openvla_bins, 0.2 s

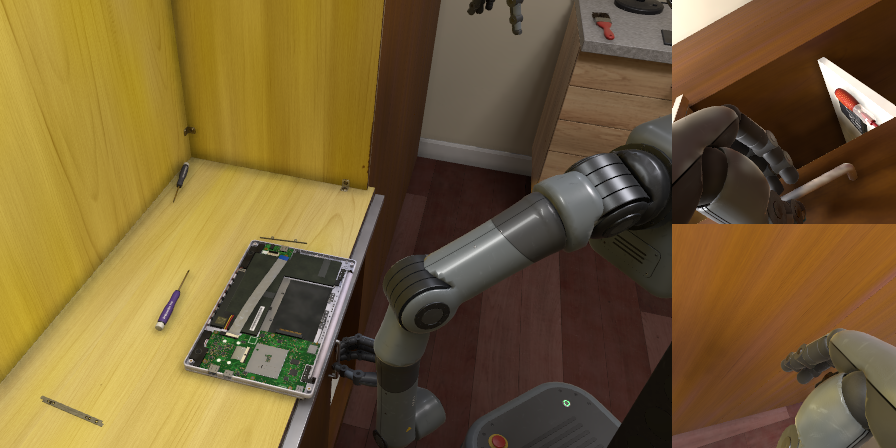R 316 -408 1184, -4 77 63, -50 -57 66, 96, tips 17 -13 122, 29 106 124, 6 107 125, -18 107 121. L 12 288 1262, -94 -7 34, -31 60 -74, 14, tips 17 -32 124, 25 -63 125, 6 -62 125, -14 -60 121. Camera 1582, 4 -77 -63

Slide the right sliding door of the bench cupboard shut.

128 128 128 128 128 128 255 128 128 128 128 128 128 128 128 128 128 128 128 128 128 128 128 128 128 15 128 126 128 128 130 128 128 130 128 128 130 129
